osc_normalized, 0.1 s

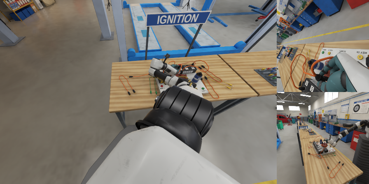R 141 -761 211, -25 -95 -20, -87 31 -38, 3, tips 12 34 124, 17 58 126, 7 45 63, -10 43 56, -22 42 51. Base. Head -52 55. Camera 34 -64 736, 35 -45 -82, -79 -61 0

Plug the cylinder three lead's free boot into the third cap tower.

[-0.036, -0.007, -0.039, 0.117, 0.123, 0.047, 1.00, 0.000, 0.000, 0.000, 0.000, 0.000, 0.000, 0.000, 0.000, 0.000, 0.000, 0.000, 0.000, 0.000, 0.000, 0.000, 0.000, 0.000, 0.000, 0.000, 0.000]
